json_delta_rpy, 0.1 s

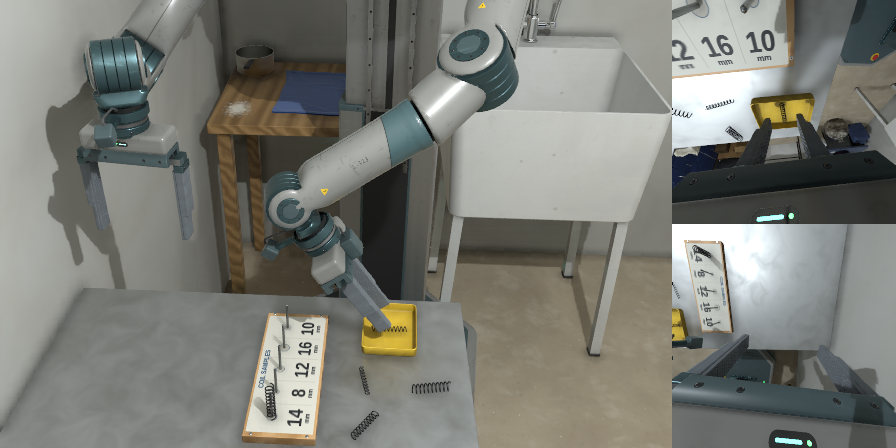R 612 -297 207, 0 0 -100, 0 -100 0, 128. L 558 70 46, -9 55 -83, -98 -18 -1, 46. Camera 1462 170 816, -82 -16 -55, -19 98 0

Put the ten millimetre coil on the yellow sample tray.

{"left": {"position": {"x": -0.5, "y": -0.3, "z": 20.7}, "grip": 0.60}}
